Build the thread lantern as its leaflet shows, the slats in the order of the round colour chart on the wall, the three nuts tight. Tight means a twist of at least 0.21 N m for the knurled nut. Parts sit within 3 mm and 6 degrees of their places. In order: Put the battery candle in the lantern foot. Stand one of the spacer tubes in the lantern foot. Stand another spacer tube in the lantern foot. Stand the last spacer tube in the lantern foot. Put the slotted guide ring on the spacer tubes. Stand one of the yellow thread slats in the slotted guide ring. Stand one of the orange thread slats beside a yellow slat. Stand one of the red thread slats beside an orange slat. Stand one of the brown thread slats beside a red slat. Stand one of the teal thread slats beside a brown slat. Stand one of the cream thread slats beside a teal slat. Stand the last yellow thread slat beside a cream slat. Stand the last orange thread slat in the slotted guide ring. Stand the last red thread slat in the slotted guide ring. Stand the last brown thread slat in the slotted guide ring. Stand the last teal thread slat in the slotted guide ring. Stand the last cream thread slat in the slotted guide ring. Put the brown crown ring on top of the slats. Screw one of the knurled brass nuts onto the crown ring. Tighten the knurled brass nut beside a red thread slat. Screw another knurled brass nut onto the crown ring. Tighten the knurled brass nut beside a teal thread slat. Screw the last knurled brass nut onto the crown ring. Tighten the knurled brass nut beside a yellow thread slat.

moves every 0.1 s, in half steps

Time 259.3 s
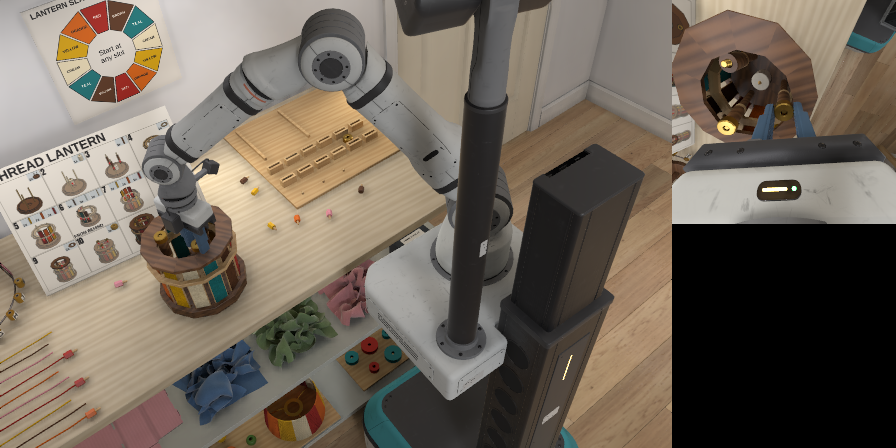C546 R406729461500600500577500436027e485622460

R498502501500632500500
R498502501500624500500
R498502501500582500500
hold
R500502500500508500500
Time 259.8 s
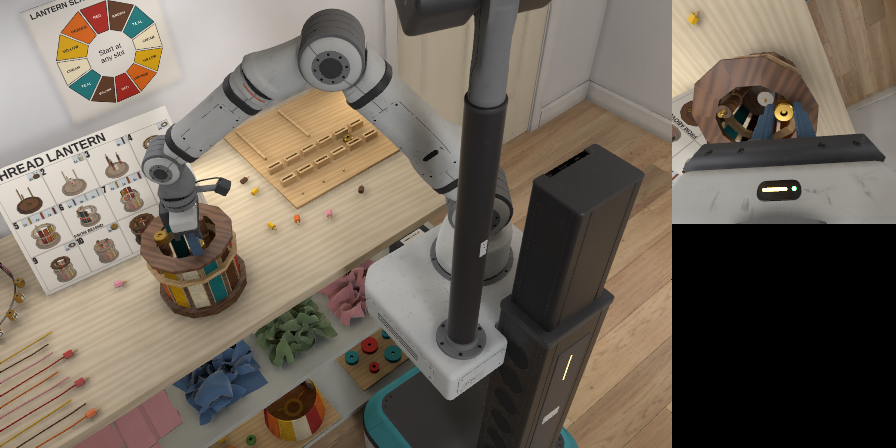C546 R406729461500600500518500402027e484622460

hold
hold
hold
R500502500500498500514
R500502500500498500509
hold
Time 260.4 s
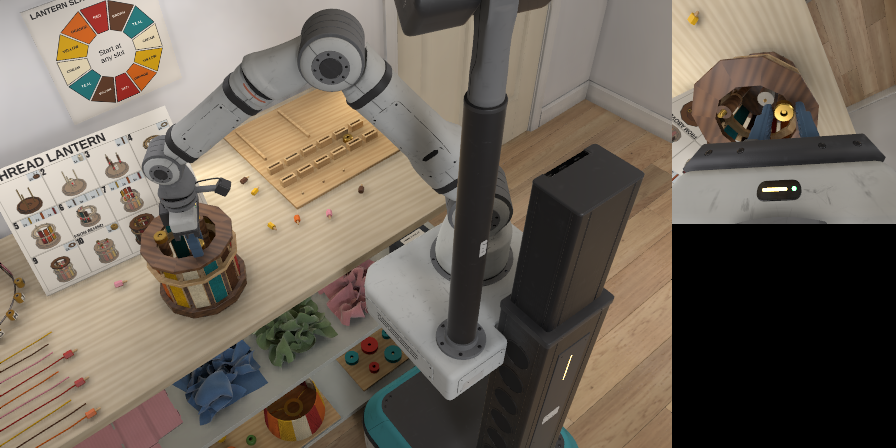C546 R406730461500600500518500402037e484622460

R500500500
R500500500500474500500
R500500500500426500500
R500500500500388500500
R500498500500372500500
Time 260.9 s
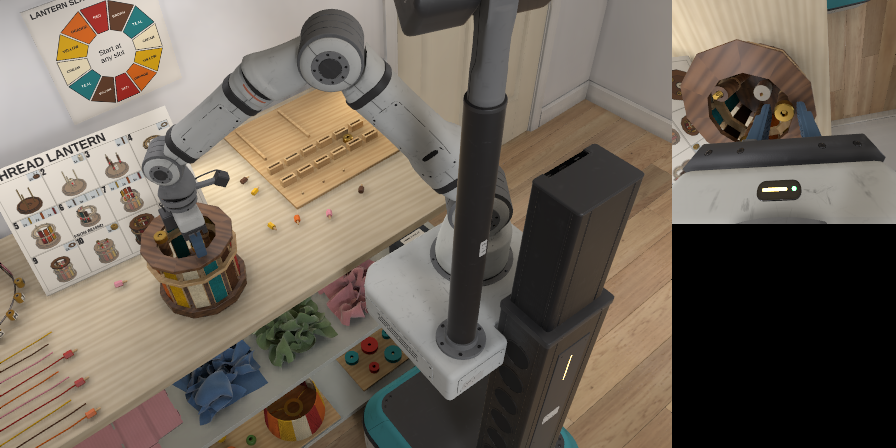C546 R405730461500600500557500418036e484622460

R500498500500370500500
R500498500500368500500
R500500500500368500500
R500500500499370498500
R500500500499370498500
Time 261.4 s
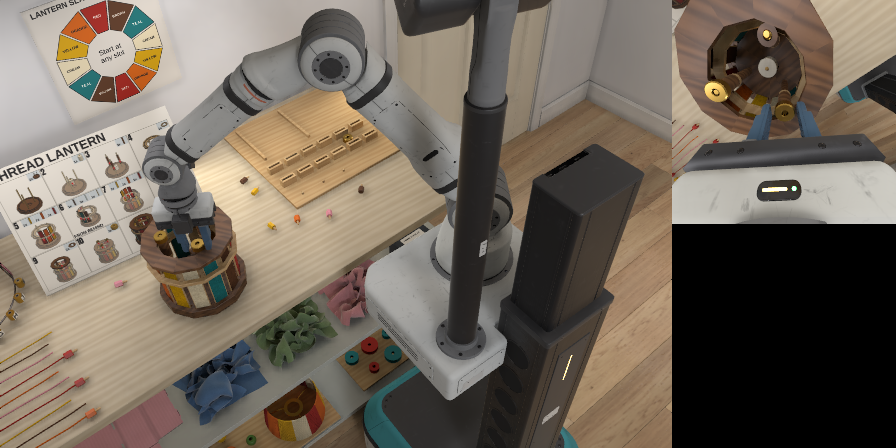C546 R405730461499600500599501516036e485622460

R500500500500370500500
R500500500500370500500
R500498500500370500500
R500498500500370500500
R501500502500370500500
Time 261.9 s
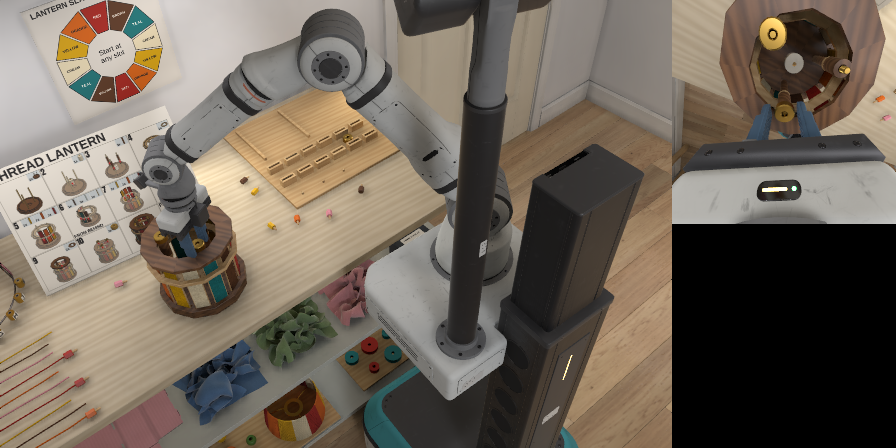C546 R405729461499600500528501596036e485622460

R502500499500370500500
R500500500500370500500
R500498500500368500500
R500498500500368500500
R500500500500370500500
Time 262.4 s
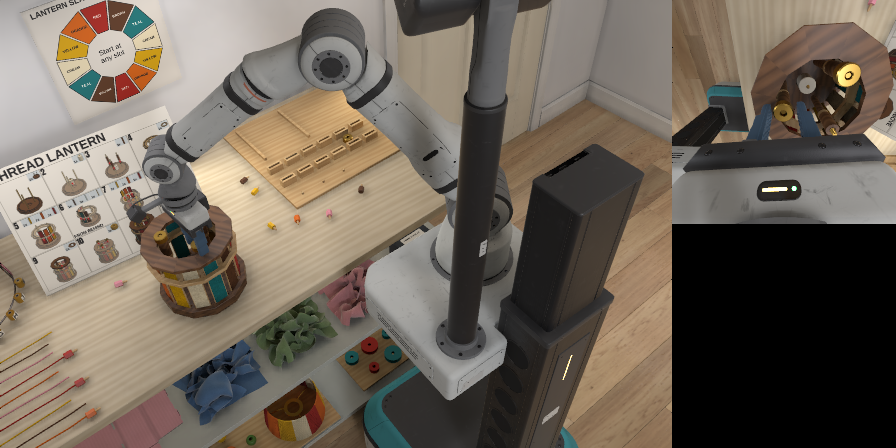C546 R405729462499600499425500566036e485622460

R500500500500370500500
R500500500500370500500
R500498500500370500500
R500500500500370500500
R500500500500370500500
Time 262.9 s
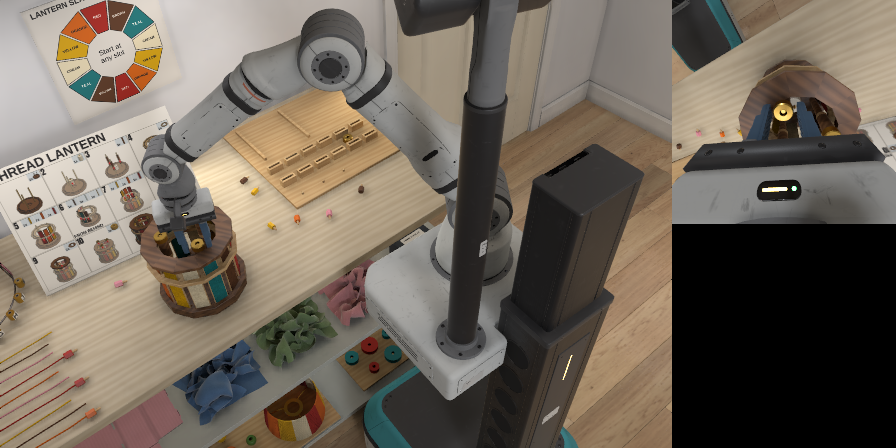C546 R405729462500600499408500462036e484622460

R500500500501370502500
R500498500501370502500
R502498499500396500500
R502500499500444500500
R500500500
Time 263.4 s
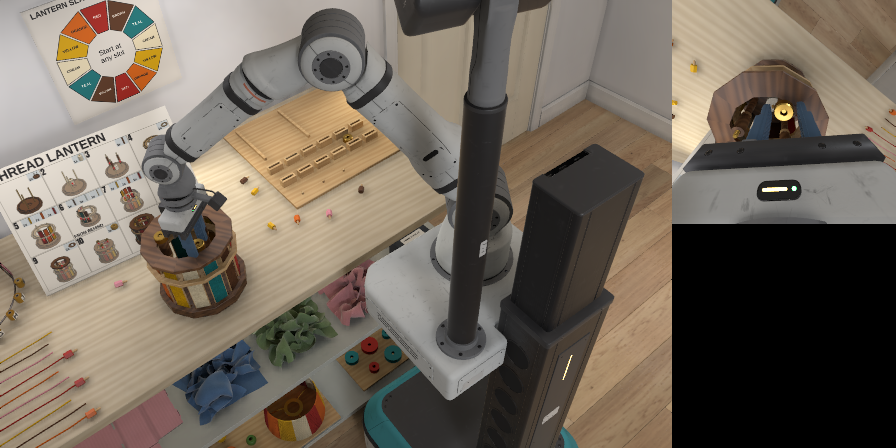C546 R406729461500600500474499403036e485622460

R500500500500498500500
hold
R500500500
R500498500500500500486
hold
R500500500
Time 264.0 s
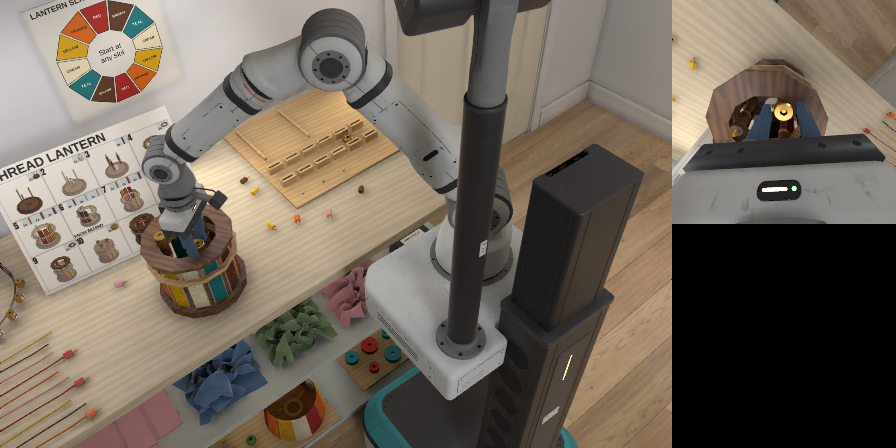C546 R405729461500600500475500403031e485622460

hold
hold
hold
R500500500500510500492
R500500500500550500500
R500500500500596500500
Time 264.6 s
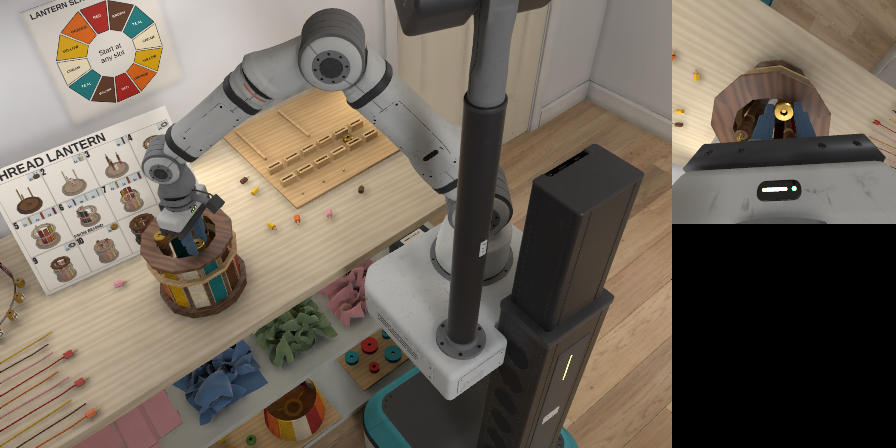C546 R406729462500600500455499411027e485622460

R500500500500624500500
R500500500500630500500
R500500500500630500500
R499500498500630500500
R499500498500632500500
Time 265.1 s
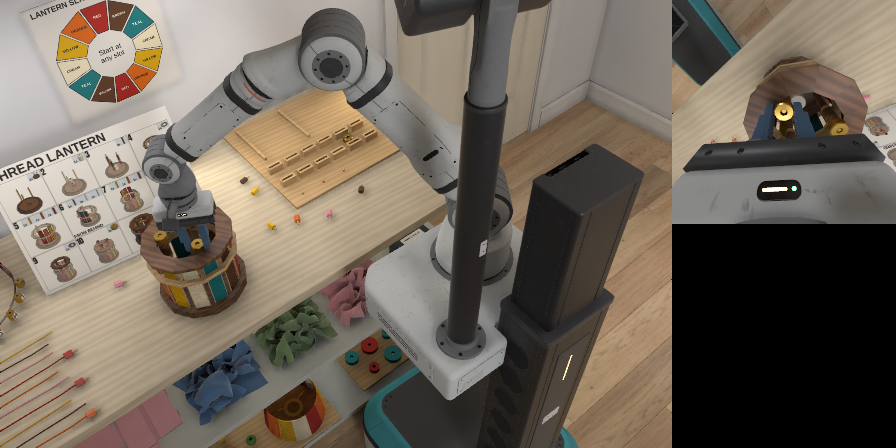C546 R406729462500600499400500501027e485622460

R499500498500632500500
R499500498500630500500
R497500499500630500500
R497500499500630500500
R497500499500630500500
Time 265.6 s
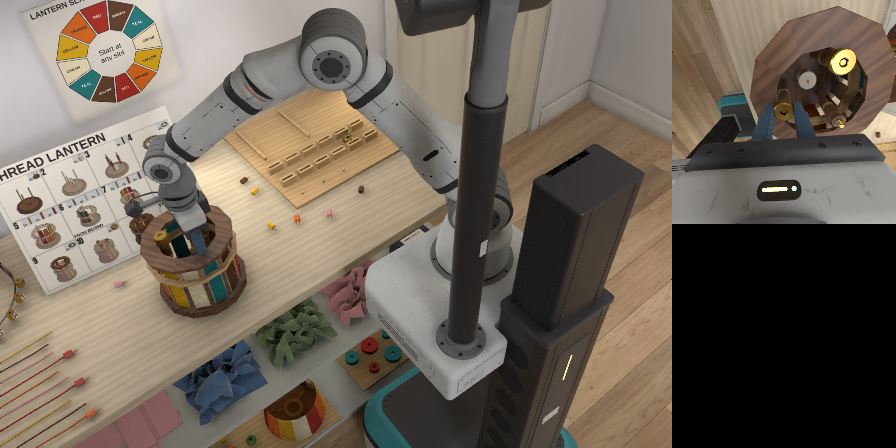C546 R406729462500600499458501591027e485622460

R497500499500630500500
R497500499500632500500
R497500499500632500500
R498500501500630500500
R498500501500630500500
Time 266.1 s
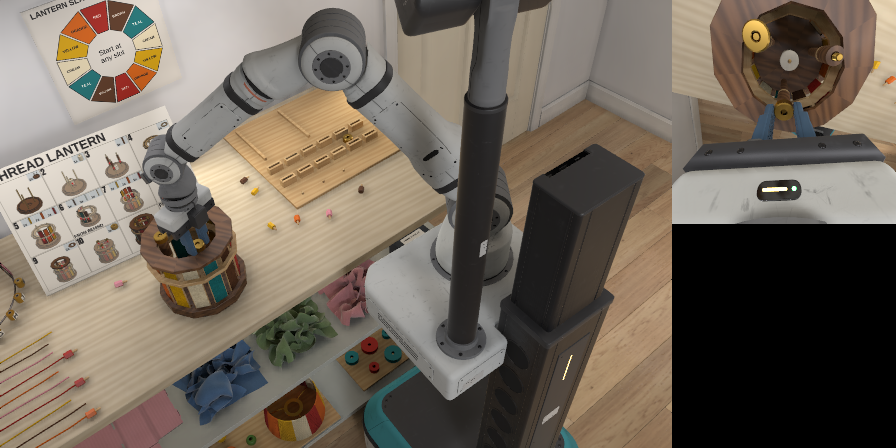C546 R406729461500600499564501577027e485622460

R498500501500630500500
R498500501502630499500
R498500501502630499500
R498500501500630500500
R498500501500632500500
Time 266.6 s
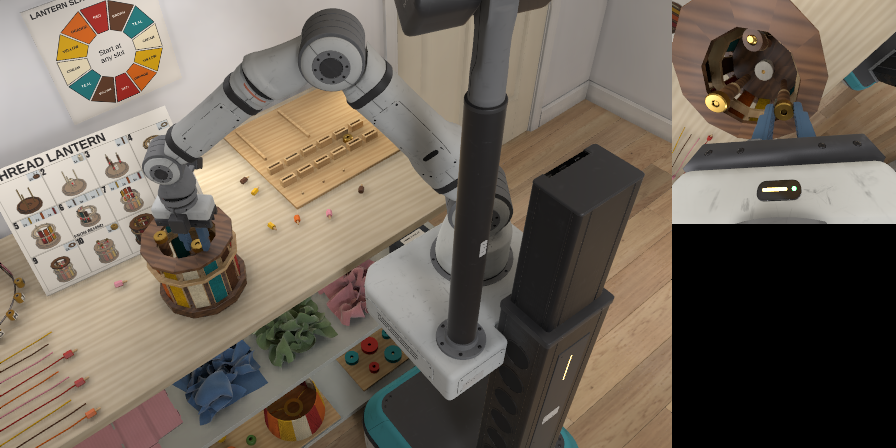C546 R406729461500600499597500476027e485622460

R498500501500632500500
R498500501500630500500
R498500501500630500500
R500500500500622500500
R500500500500580500500
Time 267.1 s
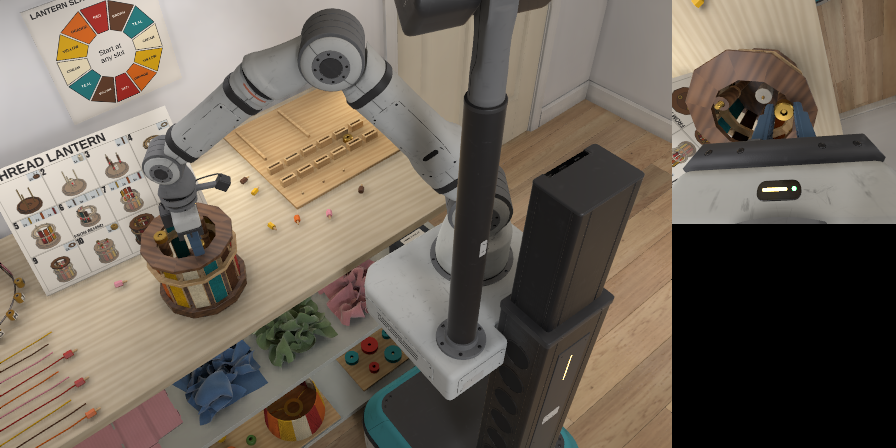C546 R405729461500600499524499403027e485622460

R500500500500534500500
hold
hold
R500500500500500500514
R500500500500500500509
hold
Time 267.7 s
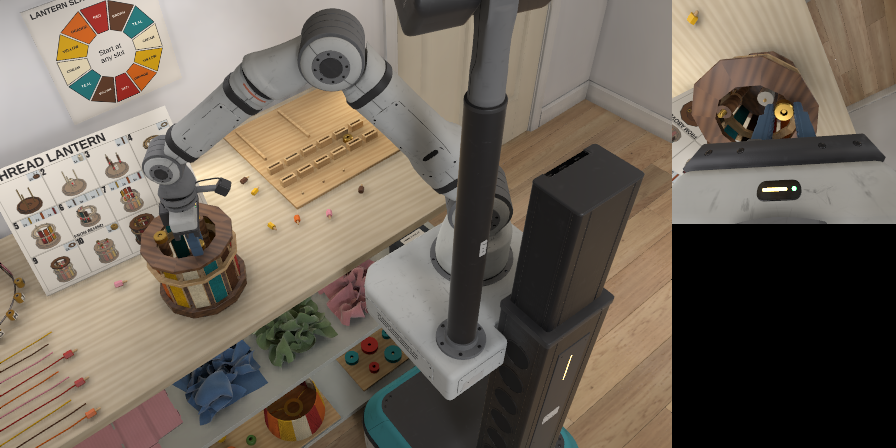C546 R405729461500600499518499402031e485622460

hold
R500500500500492500500
R500500500500450500500
R500500500500404500500
R500500500500376500500
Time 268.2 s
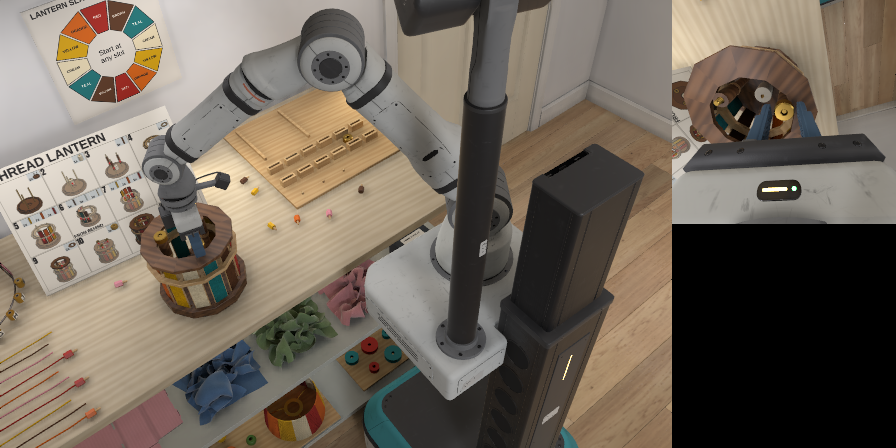C546 R405730461500600499548500412036e485622460

R500500500500370500500
R500500500500370500500
R500498500500370500500
R500498500500370500500
R500498500500368500500
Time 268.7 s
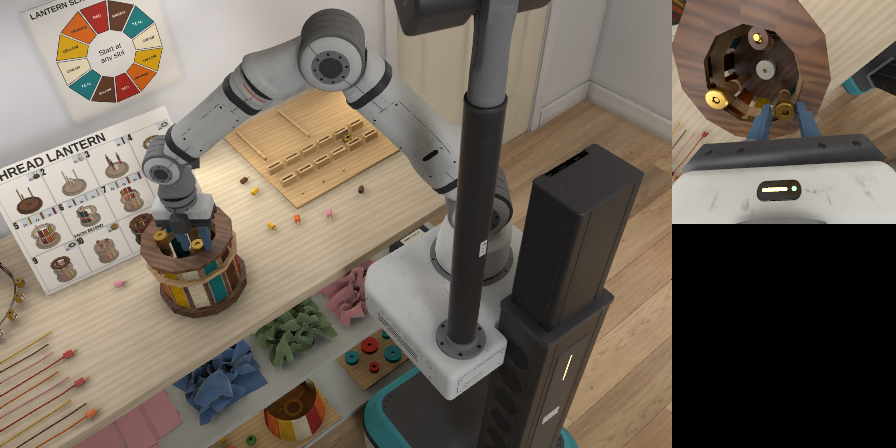C546 R405729461499600500600501505036e485622460

R500500500500368500500
R500500500500370500500
R502500499500370500500
R502500499500370500500
R500500500500370500500
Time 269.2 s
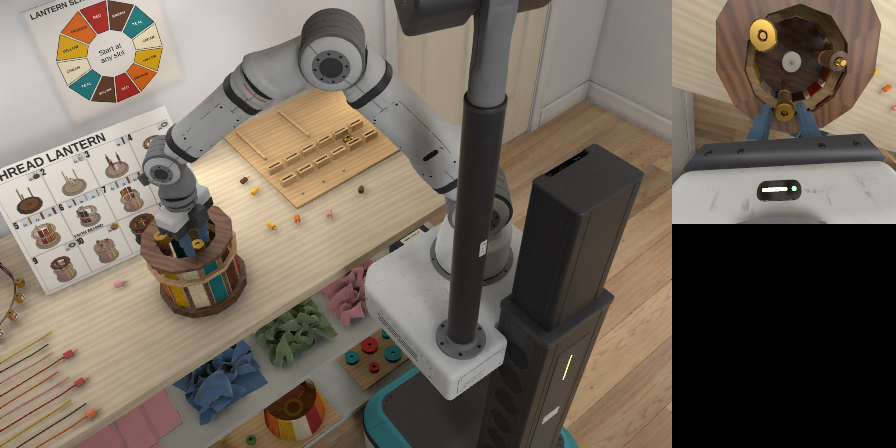C546 R405729461499600499539501592036e485622460

R500500500500370500500
R501500502500370500500
R501500502502370499500
R500500500502370499500
R499500498500368500500
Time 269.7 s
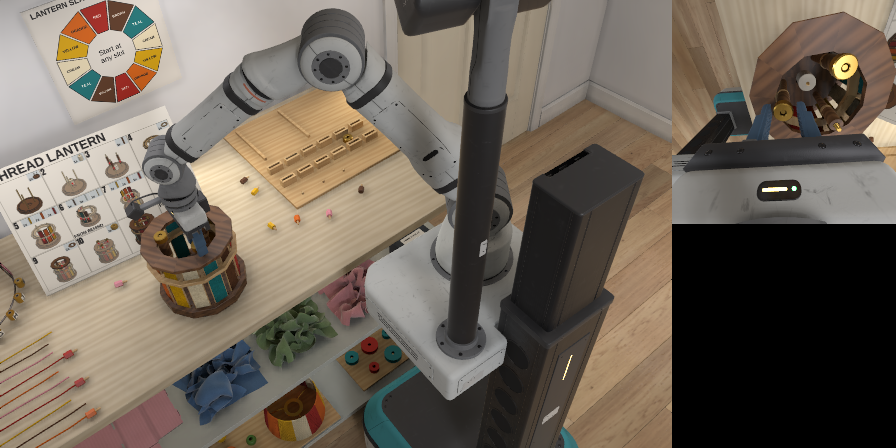C546 R405730462500600500434500575036e484622460

R500500500500370500500
R501498502500370500500
R500500500500370500500
R500500500500370500500
R500500500500370500500
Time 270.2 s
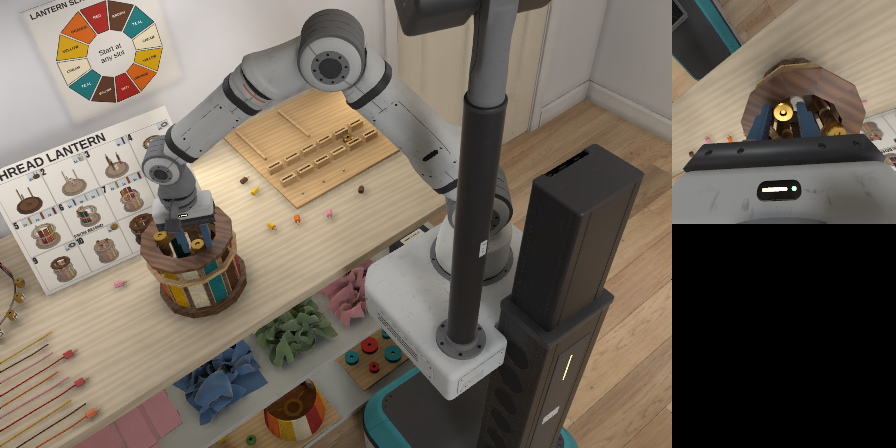C546 R405730462500600500404500472036e484622460

R500498500500370500500
R500498500500368500500
R500500500500378500500
R500500500500420500500
R500500500500466500500
